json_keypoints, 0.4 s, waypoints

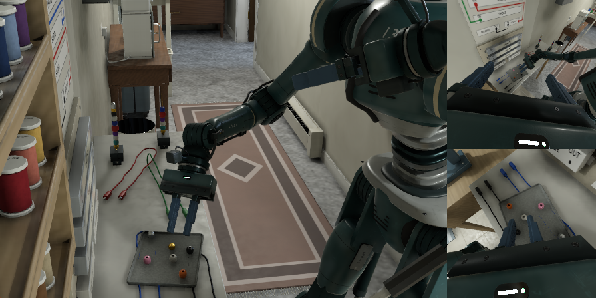R 486 -72 67, 37 58 -73, 83 -55 -1, 25. L 338 227 485, 46 -77 -43, -88 -48 -9, 110. Base. Camera 701 879 719, -28 -86 -43, -95 30 2
{"right": {"points": [441.0, -141.1, 154.4, 467.1, -59.5, 67.5, 504.6, -84.4, 67.1]}, "left": {"points": [282.8, 320.2, 537.1, 281.5, 196.3, 479.9, 395.3, 258.1, 491.1]}, "base": [0.0, 0.0, 0.000]}

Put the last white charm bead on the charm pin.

{"right": {"points": [459.8, -120.0, 122.7, 485.9, -38.4, 35.8, 523.4, -63.3, 35.3]}, "base": [-0.1, 0.2, 0.000]}
